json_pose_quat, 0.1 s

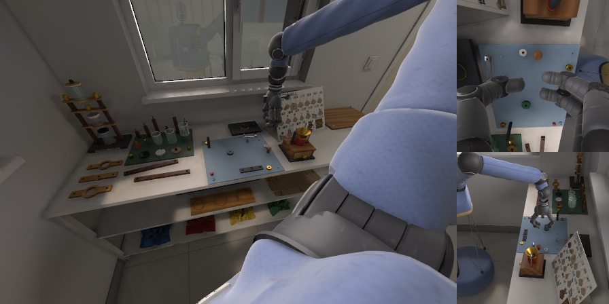R 522 -691 199, -4 2 -100, -86 51 4, 24, tips 0 -24 159, 15 23 160, -15 22 160. Base. Camera 117 -63 629, 57 -48 -66, -65 -76 0
{"arm": {"position": [0.522, -0.691, 0.199], "rotation": [0.011, 0.493, -0.870, -0.018], "gripper": 0.024, "thumb": [0.000, -0.024, 0.159], "index": [0.015, 0.023, 0.160], "middle": [-0.015, 0.022, 0.160]}, "base": [0.000, 0.000, 0.000]}

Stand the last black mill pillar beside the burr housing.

{"arm": {"position": [0.559, -0.656, 0.186], "rotation": [0.004, 0.494, -0.869, -0.017], "middle": [-0.015, 0.022, 0.161]}}
